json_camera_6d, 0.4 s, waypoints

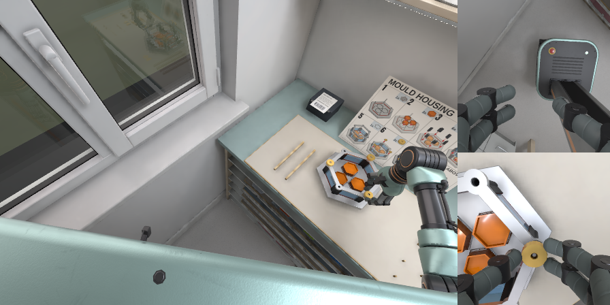R 490 143 754, 0 51 86, 3 86 -51, 22, tips 0 -21 145, 12 18 146, -12 18 147. L -225 330 641, 0 52 86, 99 13 -8, 38, tips 0 28 146, 12 -27 147, -12 -27 147. Base. Camera 826, 0 -52 -86
{"right": {"position": [0.490, 0.143, 0.754], "rotation": [0.999, -0.025, 0.020, 0.032, 0.857, -0.514], "gripper": 0.022, "thumb": [0.000, -0.021, 0.145], "index": [0.012, 0.018, 0.146], "middle": [-0.012, 0.018, 0.147]}, "left": {"position": [-0.225, 0.330, 0.641], "rotation": [0.152, -0.847, 0.510, 0.988, 0.131, -0.077], "gripper": 0.038, "thumb": [0.000, 0.028, 0.146], "index": [0.012, -0.027, 0.147], "middle": [-0.012, -0.027, 0.147]}, "base": [0.000, 0.000, 0.000]}

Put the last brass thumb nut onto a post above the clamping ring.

{"right": {"position": [0.489, 0.141, 0.752], "rotation": [0.704, -0.608, 0.367, 0.710, 0.608, -0.356], "gripper": 0.033, "thumb": [0.000, -0.026, 0.145], "index": [0.012, 0.024, 0.146], "middle": [-0.012, 0.024, 0.147]}, "left": {"position": [-0.226, 0.330, 0.641], "rotation": [0.152, -0.847, 0.510, 0.988, 0.130, -0.077], "gripper": 0.038, "thumb": [0.000, 0.028, 0.146], "index": [0.012, -0.027, 0.147], "middle": [-0.012, -0.027, 0.147]}, "base": [0.000, 0.000, 0.000]}
